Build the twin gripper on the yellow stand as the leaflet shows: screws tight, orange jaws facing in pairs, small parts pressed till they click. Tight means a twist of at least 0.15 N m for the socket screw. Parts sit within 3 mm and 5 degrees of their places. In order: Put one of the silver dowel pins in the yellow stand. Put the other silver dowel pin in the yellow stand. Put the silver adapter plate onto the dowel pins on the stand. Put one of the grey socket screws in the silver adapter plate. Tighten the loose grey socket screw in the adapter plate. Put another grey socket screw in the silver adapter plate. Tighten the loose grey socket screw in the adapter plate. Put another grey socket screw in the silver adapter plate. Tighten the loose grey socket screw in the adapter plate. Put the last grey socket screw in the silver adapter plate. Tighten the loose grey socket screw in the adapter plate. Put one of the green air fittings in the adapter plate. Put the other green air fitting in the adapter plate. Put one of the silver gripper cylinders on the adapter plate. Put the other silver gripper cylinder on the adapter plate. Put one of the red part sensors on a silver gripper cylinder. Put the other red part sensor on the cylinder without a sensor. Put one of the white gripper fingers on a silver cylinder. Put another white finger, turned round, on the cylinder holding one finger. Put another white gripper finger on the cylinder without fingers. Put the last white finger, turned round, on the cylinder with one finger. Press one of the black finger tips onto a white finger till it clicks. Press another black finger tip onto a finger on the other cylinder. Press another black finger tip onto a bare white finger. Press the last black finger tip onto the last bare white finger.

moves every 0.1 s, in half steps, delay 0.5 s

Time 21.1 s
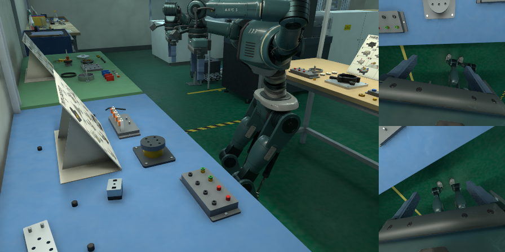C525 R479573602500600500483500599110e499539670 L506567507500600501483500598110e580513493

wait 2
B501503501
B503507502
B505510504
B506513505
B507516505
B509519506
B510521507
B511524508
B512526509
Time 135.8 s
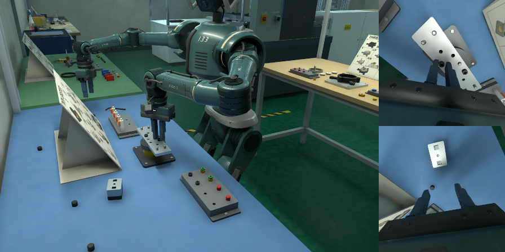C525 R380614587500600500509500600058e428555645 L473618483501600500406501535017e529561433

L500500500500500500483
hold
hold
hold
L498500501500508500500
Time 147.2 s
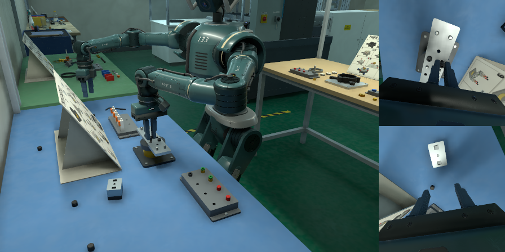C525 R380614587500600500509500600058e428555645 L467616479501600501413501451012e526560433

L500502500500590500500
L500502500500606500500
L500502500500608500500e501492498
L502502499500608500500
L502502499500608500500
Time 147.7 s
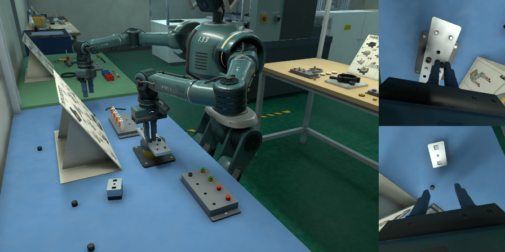C525 R380614587500600500509500600058e428555645 L466618479501600501413501451012e526561433

L502502499500608500500
L502502499501608498500
L502502499499608498500e496494501
L502502499500606500500
L502502499500606500500
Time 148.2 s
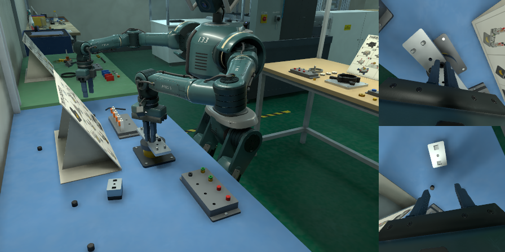C525 R380614587500600500509500600058e428556645 L466618479500600500413500549012e526560433

L502502499499606498500e496494501
L502502499499606498500
L501502498500608500500
L501502498500608500500
L501502498499608498500e499492498
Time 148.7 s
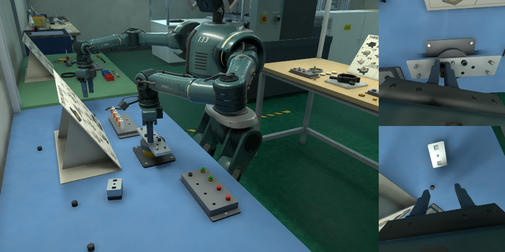C525 R380613587500600500509500600058e428555645 L466618479500600501486499599012e526559433

L501502498499606498500
L501500498500606500500
L501500498500606500500
L501500498500606500500
L501500498500606500500e500494500
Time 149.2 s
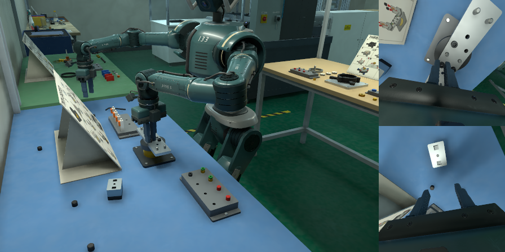C525 R380614588500600500509500600058e428555645 L466618480500600501583499556012e526559433

L501500498500604500500
L499500498498606501500
L499500498500608500500e496492501
L499500498500608500500
L499500498500606500500
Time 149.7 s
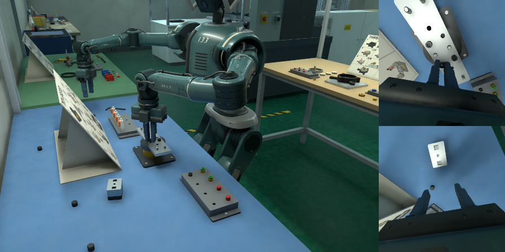C525 R380614587500600500509500600058e428556645 L466618480501600501592500460012e526558433

L499500498500606500500
L499500498500598500500
L499500498501562502500
hold
hold
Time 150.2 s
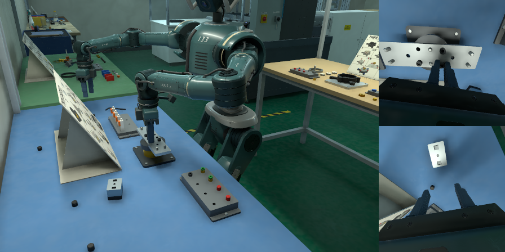C525 R380614587500600500509500600058e428555645 L467618479501600501516500401012e525556433

hold
L499500498500500500515
L499500498500500500505
L500500500
hold
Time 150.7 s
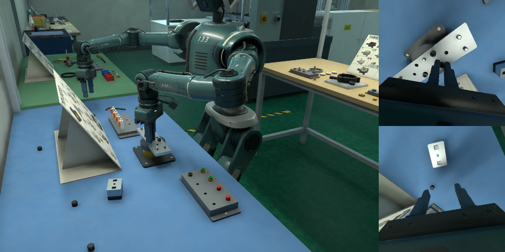C525 R380614587500600500509500600058e428555645 L467618479500600501459501409012e526556433

L501500502500476500500
L501500502499432498500e499494498
L500500500499402498500
L500500500500394500500
L500500500500394500500
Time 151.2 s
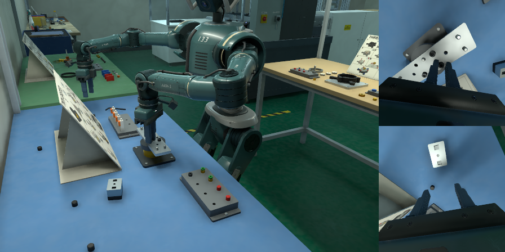C525 R380614587500600500509500600058e428555645 L466618479500600501459501409017e526556433

L500500500498394501500
L500500500498396501500e500500500
L500500500500396500500
L500500500500392500500
L500500500500392500500e500502500
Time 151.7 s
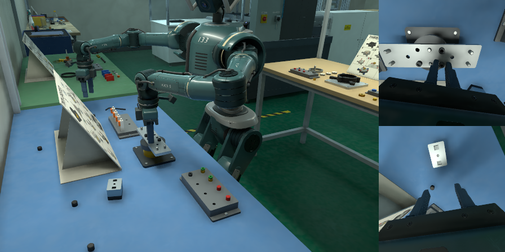C525 R380614587500600500509500600058e428556645 L467618479501600501531501405017e525556433

L500500500500394500500
L500500500500394500500
L500500500500394500500e500500500
L500500500500392500500
L500500500500394500500
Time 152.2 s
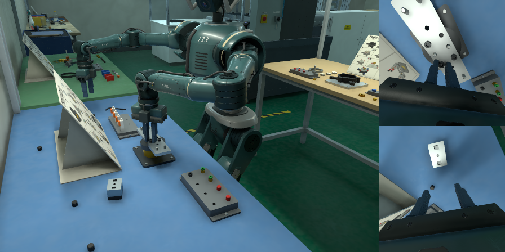C525 R380614587500600500509500600058e428555645 L467618479501600501597500475017e526558433

L500500500499394498500
L500500500499394498500e496500501
L500500500500394500500
L500500500500394500500
L500502500500394500500
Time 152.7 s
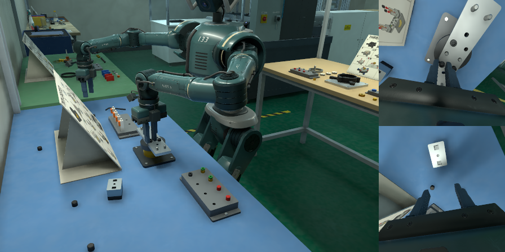C525 R380613587500600500509500600058e428555645 L467618479500600501579499561017e526558433

L500500500498394501500e500502500
L500500500500394500500
L500500500500394500500
L500500500500392500500e500502500
L500500500500394500500
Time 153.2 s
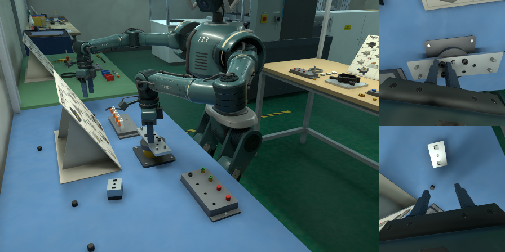C525 R380614587500600500509500600058e428555645 L467618479501600501481499598017e526559433

L500500500500392500500
L500500500500418500500
L500500500500460500500
hold
hold
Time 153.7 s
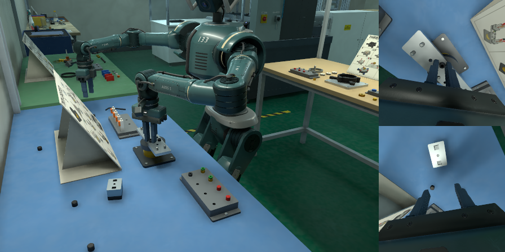C525 R380614587500600500509500600058e428555645 L466618479501600500407500536017e526560433

L500500500500502500483
hold
hold
hold
L500500500500524500500
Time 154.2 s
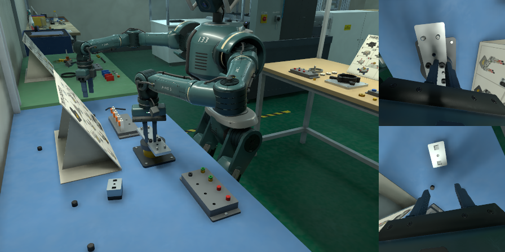C525 R380614587500600500509500600058e428556645 L466618479501600501401501489017e526561433

L500500500500566500500e496492501
L500500500500596500500
L502500499500606500500
L502500499500606500500
L502500499500606500500e498492501
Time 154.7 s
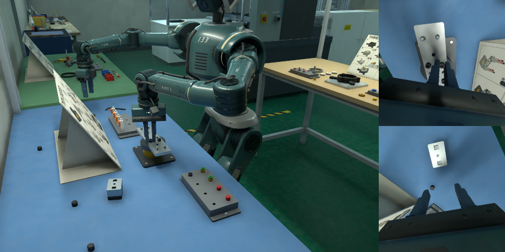C525 R380614587500600500509500600058e428556645 L466618479501600501401501490012e526561433

L502500499500606500500
L502500499500606500500
L502500499499606498500
L502500499499606498500
L502500499499606498500e499490498
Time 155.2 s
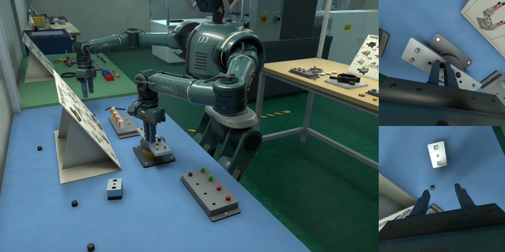C525 R380614587500600500509500600058e428555645 L466618479500600500433500574012e526561433

L504498499500606500500
L503498497500606500500
L501498498499606498500
L501498498499606498500
L501498498500606500500e500494500
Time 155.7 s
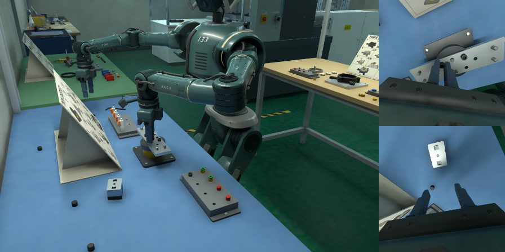C525 R380614587500600500509500600058e428555645 L466618479500600501517499599012e526560433

L501498498500606500500
L501498498500606500500
L501498498500608500500e498492501
L501498498500606500500
L501498498498606501500
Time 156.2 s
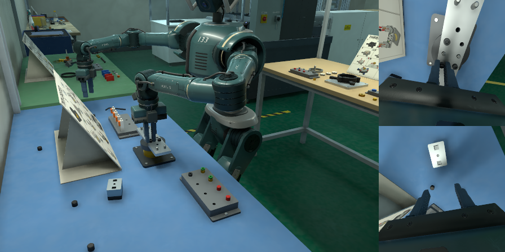C525 R380614587500600500509500600058e428555645 L466618480501600501596499529012e525559433

L499498498500608500500
L499498498500608500500
L499498498501606502500e500490500
L499498498501604502500
L499498498500606500500
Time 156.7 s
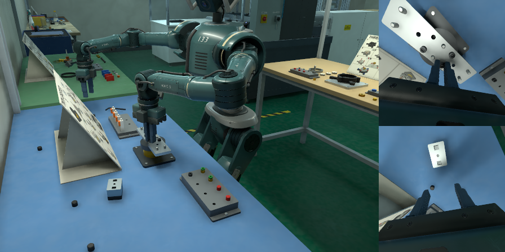C525 R380614587500600500509500600058e428555645 L467619480501600501582500443012e525557433

L499498498500582500500
L499498498500542500500
hold
hold
L499498498500498500515
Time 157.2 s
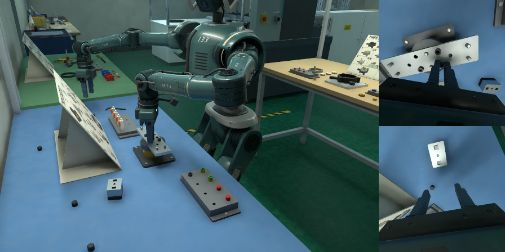C525 R380614587500600500509500600058e428555645 L467619479501600501486501401012e525556433

L499498498500498500505
L500498500
hold
L501500502500492500500
L500500500500456500500
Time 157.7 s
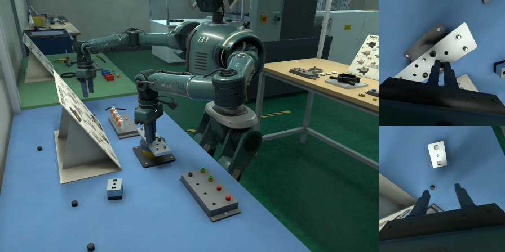C525 R380614587500600500509500600058e428555645 L467619479501600500458501409012e525556433

L500500500500416500500
L500500500500396500500e500498500
L500500500500394500500
L500500500498394501500
L500502500498394501500
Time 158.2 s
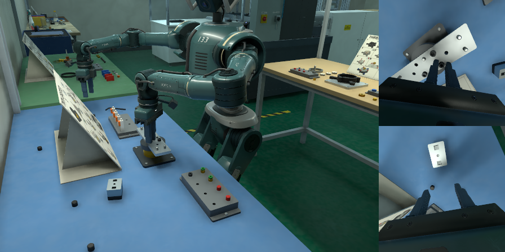C525 R380614587500600500509500600058e428555645 L467618479501600501465501406017e525556433

L500500500500392500500e500500500
L500500500500394500500
L500500500500394500500
L500500500500392500500
L500500500500392500500e500500500
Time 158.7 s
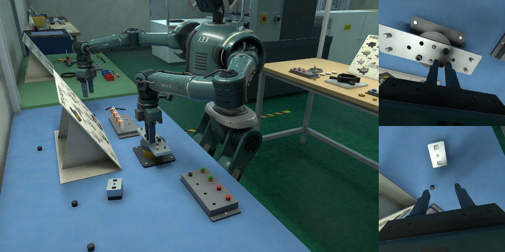C525 R380614587500600500509500600058e428556645 L466618479501600500548500412017e525557433

L500500500500392500500
L500500500500394500500
L500500500499394498500
L500500500500394500500e500500500
L500500500500394500500
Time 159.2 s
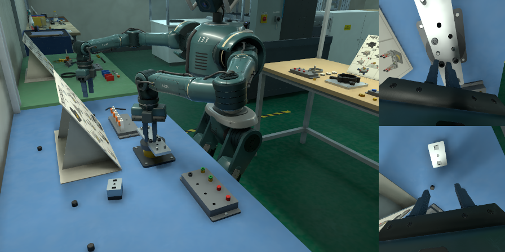C525 R380614587500600500509500600058e428555645 L467618479501600501600499504017e526558433

L500500500500392500500
L500500500500392500500
L500500500500394500500e500500500
L500500500500394500500
L500500500500394500500
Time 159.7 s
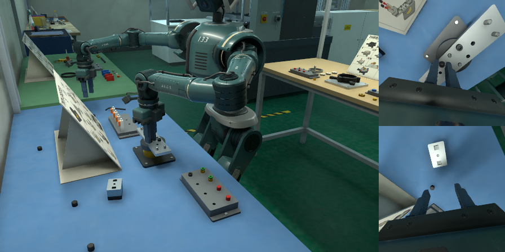C525 R380614587500600500509500600058e428555645 L466618479501600501550499586017e526558433

L500500500500394500500
L500500500500394500500e500500500
L500500500500394500500
L500500500500394500500
L502502499500400500500
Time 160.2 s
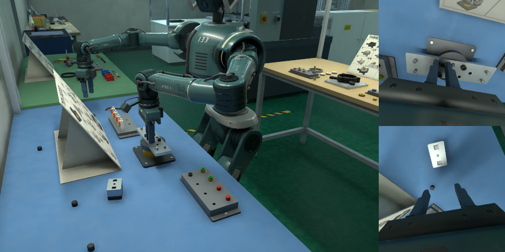C525 R380614587500600500509500600058e428556645 L466618479500600501453500588017e526559433

L500500500500438500500
L500500500500478500500
hold
L500500500500500500483
hold
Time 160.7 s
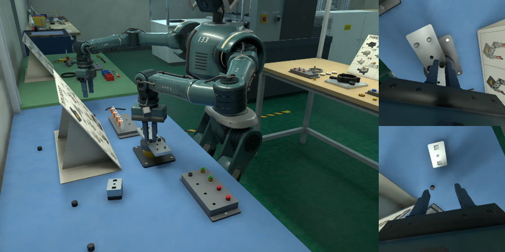C525 R380614587500600500509500600058e428555645 L466618479501600501402500518017e526561433

hold
hold
L500500500500508500500
L500500500500544500500
L500500500500584500500e496492501
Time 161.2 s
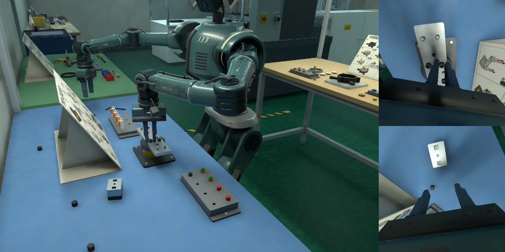C525 R380614587500600500509500600058e428555645 L466618479500600501401500490013e526561433

L500500500500604500500
L502500499500606500500
L502500499500606500500
L502500499499606498500e499492498
L502500499499606498500
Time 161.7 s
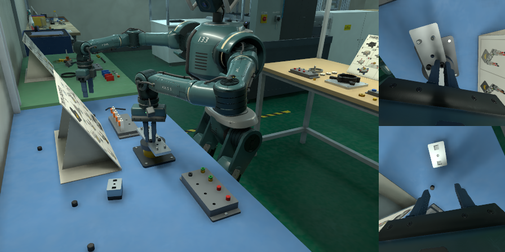C525 R380614587500600500509500600058e428555645 L466618479500600501401500513012e526561433

L502500499499608498500
L504498499500606500500
L504498499500606500500e502494499
L504498499499606498500
L503498497499608498500
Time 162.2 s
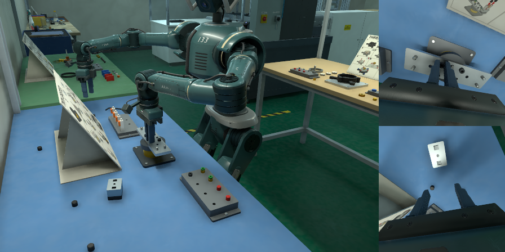C525 R380614587500600500509500600058e428556645 L466618479500600501458500591012e526560433

L503498497499608498500e496492501
L503498497500606500500
L501498498500604500500
L501498498498606501500
L501498498498606501500e498494501
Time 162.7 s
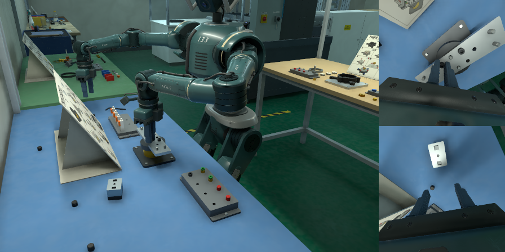C525 R380614587500600500509500600058e428555645 L466618480500600501554499584012e526559433

L501498498500606500500
L501498496500606500500
L501498496498606501500e498492501
L499498498498606501500
L499498498500608500500
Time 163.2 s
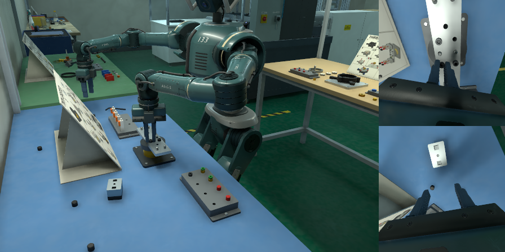C525 R380614587500600500509500600058e428556645 L466619480500600501600500499012e526558433

L499498498500606500500
L499498498500606500500
L499498498501606502500e502494499
L499498498501598502500
L499498498500562500500
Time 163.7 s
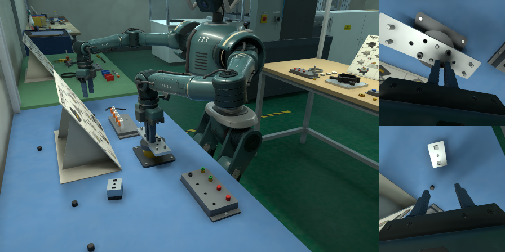C525 R380614587500600500509500600058e428555645 L467619480501600501553500415012e525557433

L499498498500524500500
hold
hold
L500498500500498500514
L500498500500498500505
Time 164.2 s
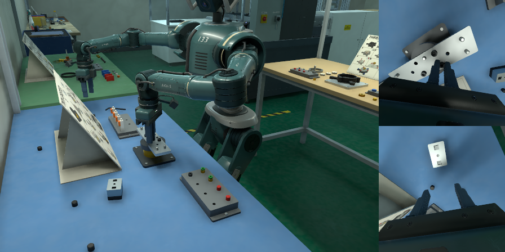C525 R380614587500600500509500600058e428555645 L467619479501600501463501407012e525556433

L500498500500492500500
L500500500500454500500
L500500500500414500500e500498500
L500500500500396500500
L500500500500394500500
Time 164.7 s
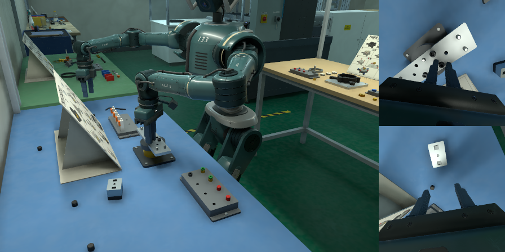C525 R380614587500600500509500600058e428555645 L467618479501600501458501409018e525556433

L500502500499394498500
L500500500499394498500e496498501
L500500500498394501500
L500500500498394501500
L500500500500394500500
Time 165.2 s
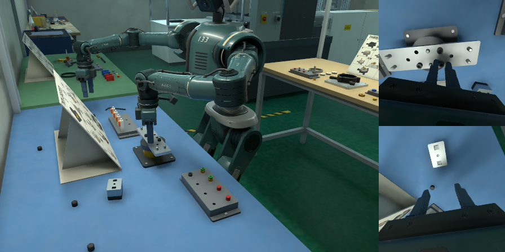C525 R380614587500600500509500600058e428555645 L466618479500600501521501402017e526556433

L500500500500394500500
L500500500500394500500e500498500
L500500500500392500500
L500500500500392500500
L500500500500394500500
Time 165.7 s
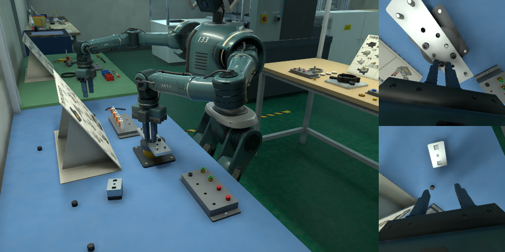C525 R380614587500600500509500600058e428555645 L466618479501600500594499465017e525557433

L500500500500394500500
L500500500499394498500e496498501
L500500500499394498500
L500500500500394500500
L502500499500394500500
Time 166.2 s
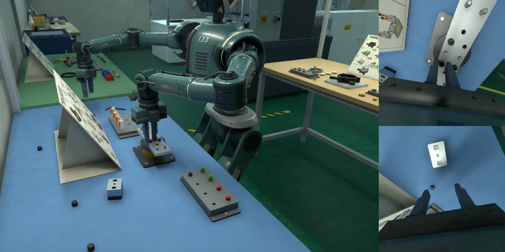C525 R380614587500600500509500600058e428555645 L467618479501600501585499553017e526558433

L500500500498394501500
L500500500498394501500e500502500
L501500502500392500500
L500500500500392500500
L500502500500394500500e500500500
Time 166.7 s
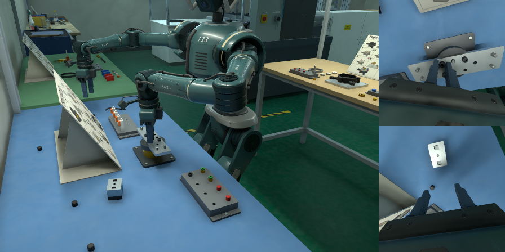C525 R380614587500600500509500600058e428555645 L467618479501600501491499600017e526559433

L500500500500394500500
L500498500500400500500
L500500500500438500500
L500500500500478500500
hold
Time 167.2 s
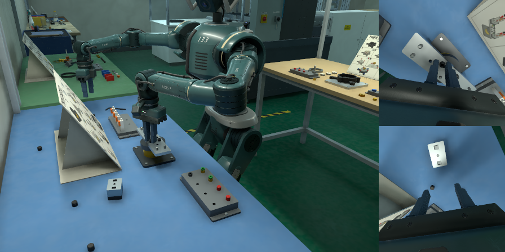C525 R380614587500600500509500600058e428555645 L467618479501600500416501554017e526561433

L500500500500502500483
hold
hold
hold
L500500500500506500500
